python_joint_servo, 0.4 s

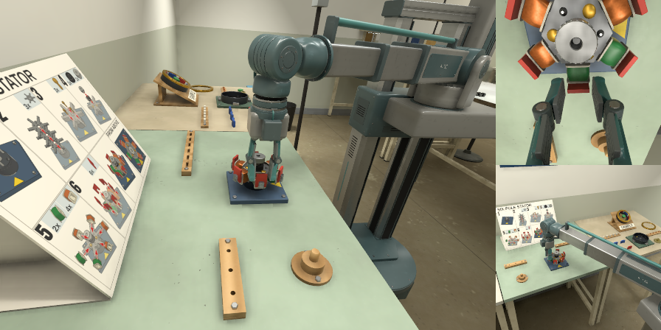R joints 63 92 152 152 0 -92 -63, 399 -680 926, 1 0 -100, 0 100 0, 31. Torso joints 636. Camera 885 -799 1204, -87 16 -47, 14 99 7
arm.servo_j([1.098, 1.606, 0.152, 0.152, 0.007, -1.604, -1.098])
arm.gripper.move(0.031)
torso.move(0.636)

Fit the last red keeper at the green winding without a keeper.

arm.servo_j([1.103, 1.644, 0.152, 0.152, 0.007, -1.642, -1.103])
